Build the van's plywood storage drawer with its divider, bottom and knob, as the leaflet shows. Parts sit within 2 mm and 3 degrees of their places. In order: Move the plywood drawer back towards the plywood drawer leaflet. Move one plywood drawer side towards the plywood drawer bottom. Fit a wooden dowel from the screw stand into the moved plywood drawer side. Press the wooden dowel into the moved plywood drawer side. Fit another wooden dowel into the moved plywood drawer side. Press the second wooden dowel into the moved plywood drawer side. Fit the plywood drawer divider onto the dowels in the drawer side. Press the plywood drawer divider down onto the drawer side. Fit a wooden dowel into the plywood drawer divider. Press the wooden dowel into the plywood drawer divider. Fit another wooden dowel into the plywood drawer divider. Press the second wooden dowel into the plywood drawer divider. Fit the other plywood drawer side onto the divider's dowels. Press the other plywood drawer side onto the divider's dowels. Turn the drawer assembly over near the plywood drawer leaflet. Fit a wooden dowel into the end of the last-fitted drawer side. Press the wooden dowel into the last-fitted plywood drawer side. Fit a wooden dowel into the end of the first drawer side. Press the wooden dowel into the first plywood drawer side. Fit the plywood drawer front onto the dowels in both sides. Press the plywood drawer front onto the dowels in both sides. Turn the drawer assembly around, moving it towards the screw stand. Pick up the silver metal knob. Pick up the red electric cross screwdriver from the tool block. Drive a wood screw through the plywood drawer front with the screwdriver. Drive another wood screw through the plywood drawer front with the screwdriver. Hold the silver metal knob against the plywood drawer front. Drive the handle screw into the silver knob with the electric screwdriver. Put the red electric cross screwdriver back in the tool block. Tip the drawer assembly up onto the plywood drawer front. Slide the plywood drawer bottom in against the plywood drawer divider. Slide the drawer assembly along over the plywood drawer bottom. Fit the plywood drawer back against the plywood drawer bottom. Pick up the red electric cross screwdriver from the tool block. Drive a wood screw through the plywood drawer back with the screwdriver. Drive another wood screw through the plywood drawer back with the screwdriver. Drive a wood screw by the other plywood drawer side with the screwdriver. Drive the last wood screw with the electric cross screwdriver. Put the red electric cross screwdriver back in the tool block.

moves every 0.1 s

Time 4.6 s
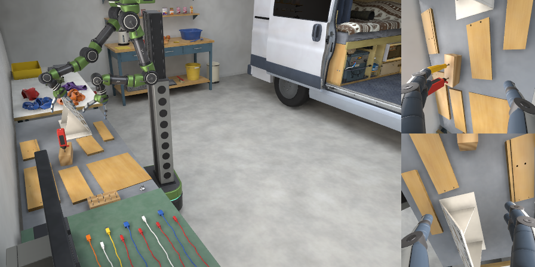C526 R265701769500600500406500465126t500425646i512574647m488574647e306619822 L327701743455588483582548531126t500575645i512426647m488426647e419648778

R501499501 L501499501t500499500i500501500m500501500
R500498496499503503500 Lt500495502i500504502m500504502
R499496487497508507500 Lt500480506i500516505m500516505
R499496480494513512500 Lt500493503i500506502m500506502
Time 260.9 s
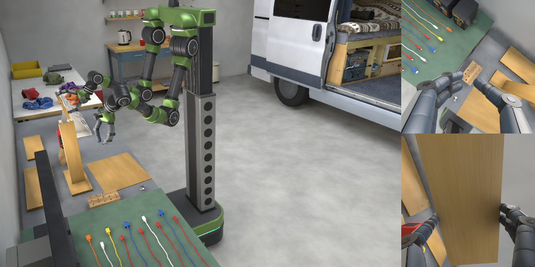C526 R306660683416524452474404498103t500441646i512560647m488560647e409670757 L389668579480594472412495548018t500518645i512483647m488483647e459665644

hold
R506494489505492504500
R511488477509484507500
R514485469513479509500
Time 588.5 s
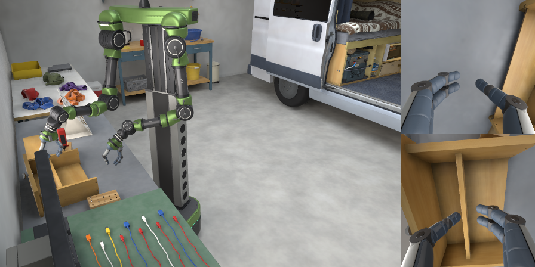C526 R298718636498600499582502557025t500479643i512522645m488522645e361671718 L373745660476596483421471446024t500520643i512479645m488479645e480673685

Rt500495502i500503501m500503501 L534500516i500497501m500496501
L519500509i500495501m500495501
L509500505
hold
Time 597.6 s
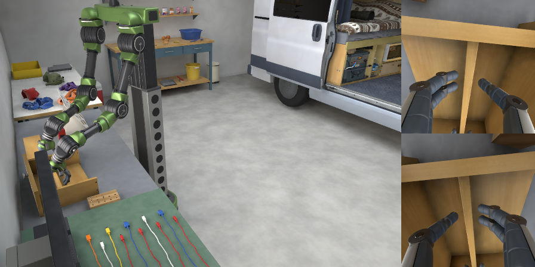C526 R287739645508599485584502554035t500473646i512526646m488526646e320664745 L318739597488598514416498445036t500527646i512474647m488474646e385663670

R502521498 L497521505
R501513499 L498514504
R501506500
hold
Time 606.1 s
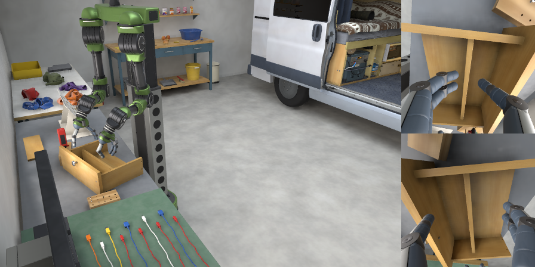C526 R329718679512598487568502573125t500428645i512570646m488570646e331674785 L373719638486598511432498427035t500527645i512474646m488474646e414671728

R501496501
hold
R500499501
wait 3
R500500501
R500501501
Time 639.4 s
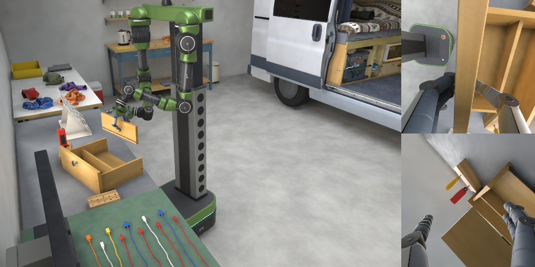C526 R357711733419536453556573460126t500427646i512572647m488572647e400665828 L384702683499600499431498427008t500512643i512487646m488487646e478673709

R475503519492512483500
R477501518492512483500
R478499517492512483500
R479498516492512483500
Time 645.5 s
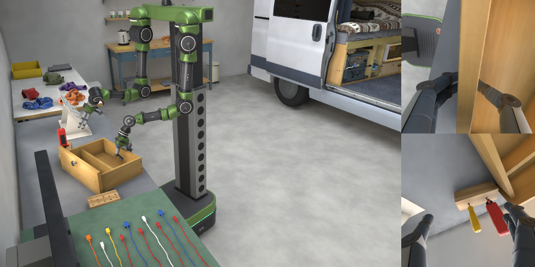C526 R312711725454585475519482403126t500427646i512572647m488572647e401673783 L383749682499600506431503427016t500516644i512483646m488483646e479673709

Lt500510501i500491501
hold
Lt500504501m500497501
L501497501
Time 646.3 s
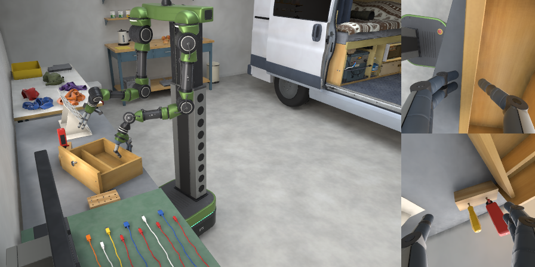C526 R312711725454585475519482403126t500427646i512572647m488572647e401673783 L383742682498600506431503427035t500527645i512475647m488474647e480674709

L501463500
L501470501
L501481500
hold
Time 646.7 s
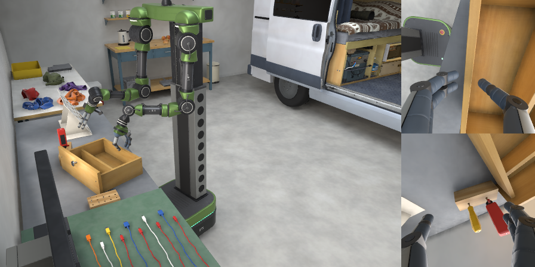C526 R312711725454585475519482403126t500427646i512572647m488572647e401673783 L383731682498600506431503427035t500527645i512475647m488474647e481674709

L501496500
hold
hold
L501500501
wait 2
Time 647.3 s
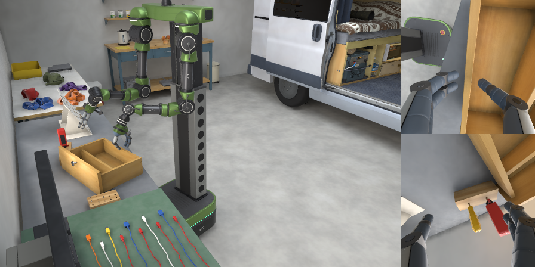C526 R312711725454585475519482403126t500427646i512572647m488572647e401673783 L383730683499600506431503427035t500527645i512475647m488474647e481674709

hold
R509494502494504497500t500504500i500496500m500496500
R516489502488508494500t500512500i500488500m500488500
R521486502481513491500i500488500
R522487501476515490500t500511500i500489500m500489500
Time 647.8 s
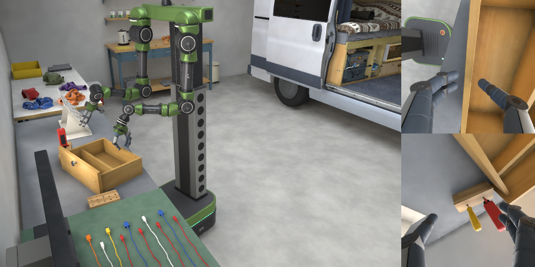C526 R316708725457585469510470405108t500436646i512562647m488562647e403673785 L383730682499600506431503427035t500527645i512475647m488474647e481674709

R520490500473517488500t500511500i500489500m500489500
R516492498472518488500t500511500i500488500m500489500
R512495497472518487500t500511500i500489500m500489500
R509497496472518487500t500510500i500489500m500489500
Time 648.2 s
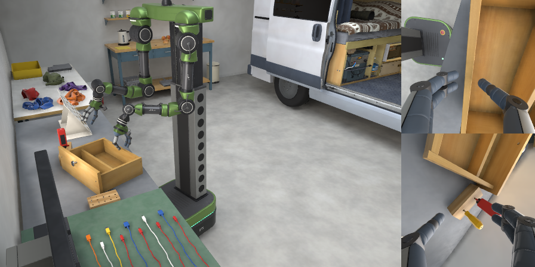C526 R322705724460577451484441421083t500449646i512549647m488549647e408674789 L383730683499600506431503427035t500527645i512475647m488474647e481674709

R507499495472518487500t500509500i500495500m500496500
R506500494472518488500t500504500i500495500m500496500
R504502493472518488500t500500499i500499500m500499500
R502503493472518488500t500510498i500491499m500490499
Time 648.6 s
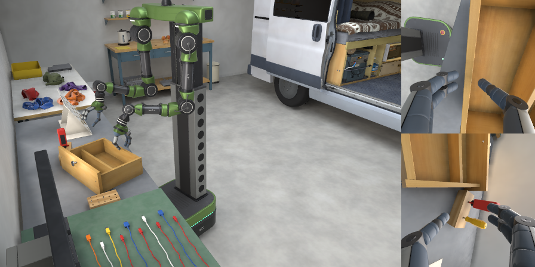C526 R324705722458564435459423451070t500456646i512542647m488543647e413673792 L383730683499600506431503427035t500527645i512475647m488474647e481674709

R501505493472518487500t500502500i500498500m500497500
R499506492471518487500t500512499i500490499m500491499
R498507491471518488500t500497500i500502500m500502500
R496508490472519488500t500497500
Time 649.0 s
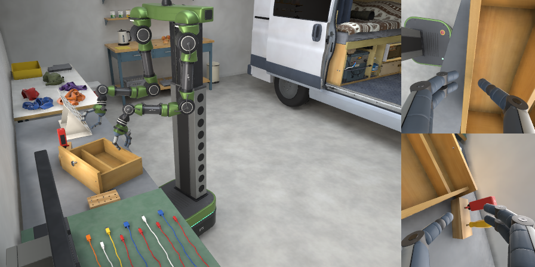C526 R323707719451547426440421490055t500464645i512536646m488536646e418673794 L383730683499600506431503427035t500527645i512475647m488474647e481674709

R495509490472518488500
R493510489472518488500
R492512489472518488500
R490514488472518488500
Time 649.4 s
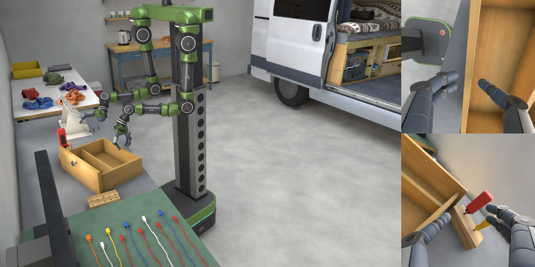C526 R320710714440529426431435530064t500459645i512540646m488540646e421673794 L383730683499600506431503427035t500527645i512475647m488474647e481674709

R488515487472518488500
R486516486472518488500
R484518485472518488500
R481519484472518487500
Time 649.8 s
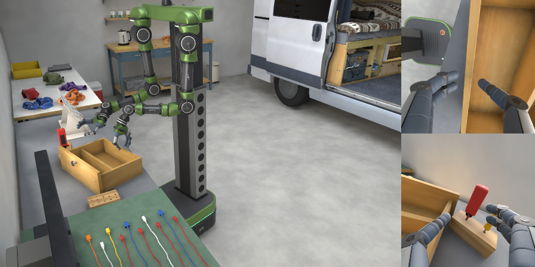C526 R315716709427515433433461564064t500459645i512540646m488540646e417673794 L383730683499600506431503427035t500527645i512475647m488474647e481674709

R477523483472518487500
R473525483473517488500
R474524485479515490500
R478519489485511493500
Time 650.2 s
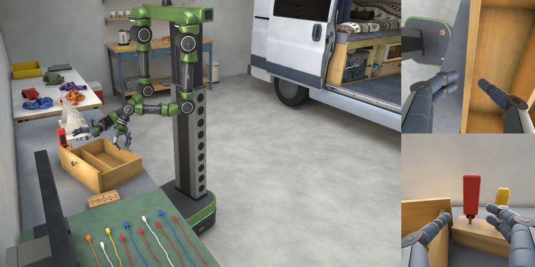C526 R306724703416507446445494584064t500459645i512540646m488540646e405674787 L383730683499600506431503427035t500527645i512475647m488474647e481674709

R487511493491507496500
R494505497495503498500
hold
hold
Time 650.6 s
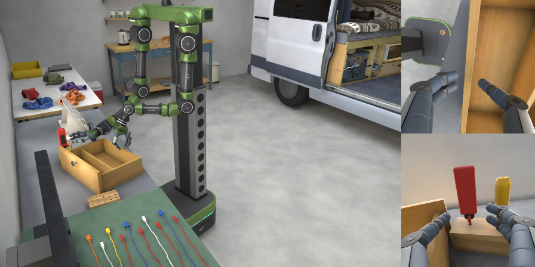C526 R302727702413506450450503587064t500459645i512540646m488540646e399673783 L383730683499600506431503427035t500527645i512475647m488474647e481674709

hold
hold
R492499496
R484500491501501500500
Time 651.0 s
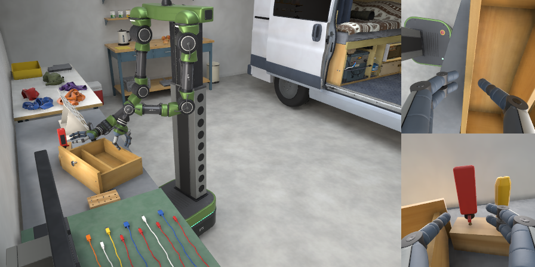C526 R301727701414506450450503587064t500459645i512540646m488540646e398673783 L383730683499600506431503427035t500527645i512475647m488474647e481674709

R480500489
R482501489
R483500490
R484499491
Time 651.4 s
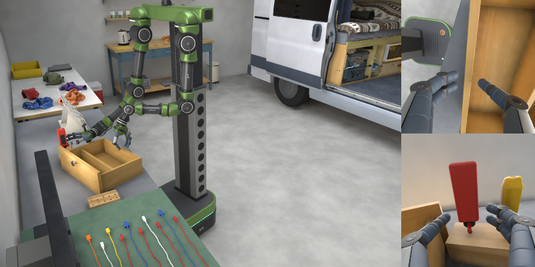C526 R294728697413506451451503587064t500459645i512540646m488540646e391672778 L383730682499600506431503427035t500527645i512475647m488474647e481674709

R484500491
R486500492
R490499494
hold
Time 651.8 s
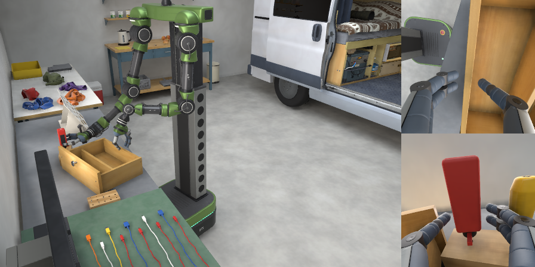C526 R289728694413506451451503587064t500459645i512540646m488540646e384670774 L383730683499600506431503427035t500527645i512475647m488474647e481674709

hold
hold
Rt500504500i500496500m500496500
Rt500505500i500495500m500495500
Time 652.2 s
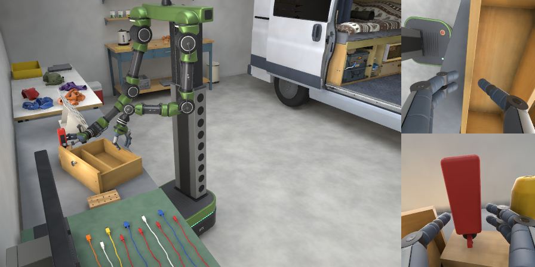C526 R289728694413507451451503587063t500460645i512539646m488540646e384669773 L383730683499600506431503427035t500527645i512475647m488474647e481674709

Rt500505500m500495500
Rt500505500i500495500m500495500
Rt500505500i500495500m500495500
Rt500505500i500495500m500495500
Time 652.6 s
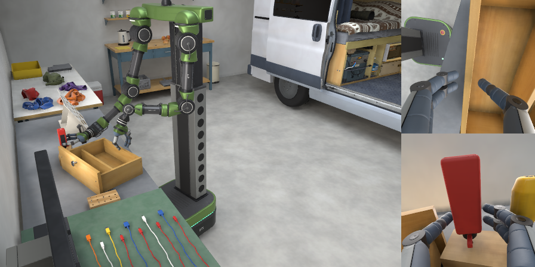C526 R288728694413507451451503587052t500465645i512534646m488534647e384669773 L383730683499600506431503427035t500527645i512475647m488474647e481674709

Rt500505500i500495500m500495500
Rt500505500i500495500m500495500
Rt500505500i500495500m500495500
Rt500499500i500495500m500495500
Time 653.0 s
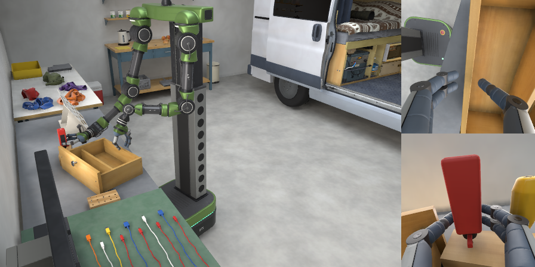C526 R289728694413507451451503587040t500471645i512528646m488528647e384669773 L383730683499600506431503427035t500527645i512475647m488474647e481674709

Rt500499500i500499500m500499500
Rt500518495i500488497m500487497
Rt500536484i500476491m500475491
Rt500545473i500465484m500465484
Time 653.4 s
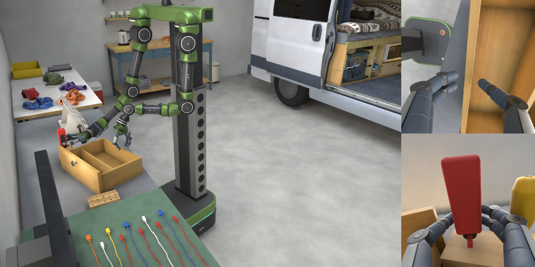C526 R289728694413507451451503587036t500473645i512526646m488526647e384669773 L383730683499600506431503427035t500527645i512475647m488474647e481674709

R501498501t500543475 L501497500
R501489501i500464484m500463484 L501486500
R501479501i500463484m500463483 L501473501
R501468501 L501466501
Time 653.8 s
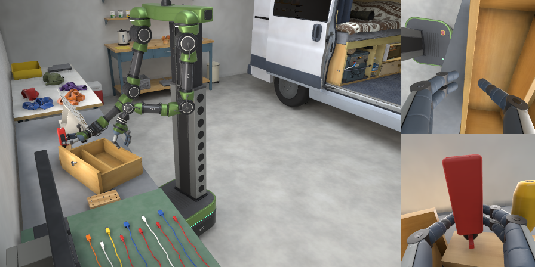C526 R289727694413507451451502587035t500475644i512527646m488527646e386670775 L383728682499600506431503427035t500527645i512475647m488474647e481674709

R501465501 L502468501
R501463501500500501500 L502478500
R500462501
R494460503500502501500
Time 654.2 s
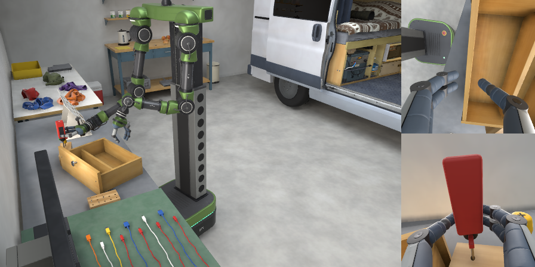C526 R288713694413507451451502587035t500475644i512526646m488527646e393672780 L384718683498600506431503427035t500527645i512475647m488474647e480674709

R485458507500505500500
R467460515501510500500
R451464523501515500500
R443469526502517500500
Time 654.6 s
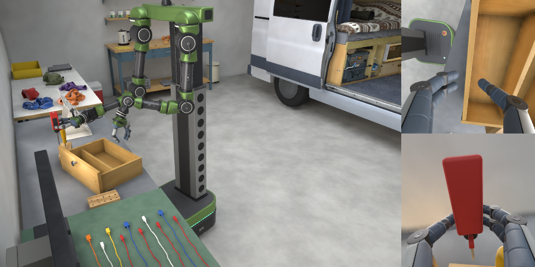C526 R278700699409507460460501592035t500475644i512527646m488527646e393672780 L384718682499600506431503427035t500527645i512475647m488474647e480674709

R446473524501517499500
R458479519501513499500
R471485514501510500500
R485491509
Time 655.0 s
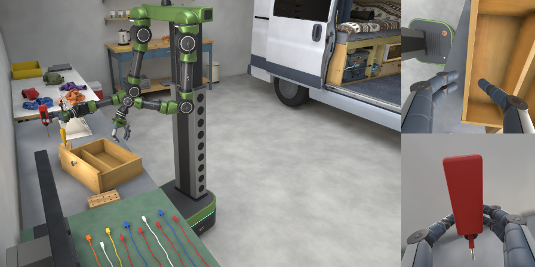C526 R261693706403509476476500597035t500475644i512527646m488527646e386670777 L383718682499600506431503427035t500527645i512475647m488474647e480674709

R494495504
hold
hold
hold
R502498500
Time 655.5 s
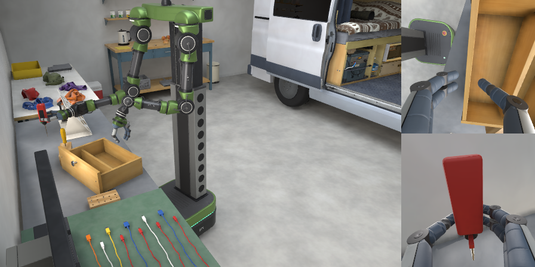C526 R259692707403509478478500598035t500475644i512527646m488527646e385670777 L383718682499600506431503427035t500527645i512475647m488474647e480674709

hold
B500499502
B500498508
B501495516
Rt500541477i500463483 B502492525
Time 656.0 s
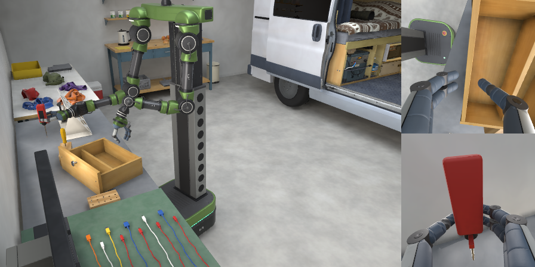C526 R260692703403508476476500597035t500475644i512527646m488527646e384670775 L385718681498600506433503426035t500527645i512475647m488474647e481674710

B503489534
B504487542
B504485549
B505484555
